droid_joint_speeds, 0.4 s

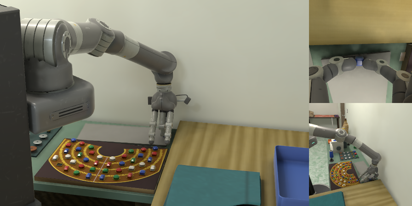R joints -38 99 -55 40 36 78 129, 710 209 19, -7 -16 -98, -82 -56 15, 11, tips 0 -20 158, 30 122 160, 0 14 160, -30 118 162. Torso joints 899. Base. Camera -590 -1088 892, 64 67 -37, 73 -68 2

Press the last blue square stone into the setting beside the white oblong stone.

[-0.30, -0.21, 0.02, 0.61, 0.16, -0.15, -0.25, 0.95, 0.000, 0.000, 0.000, 0.000, -0.002, 0.002, 0.000, 0.000, 0.000, 0.000, -0.002, 0.002, 0.000, 0.000, 0.000, 0.000]
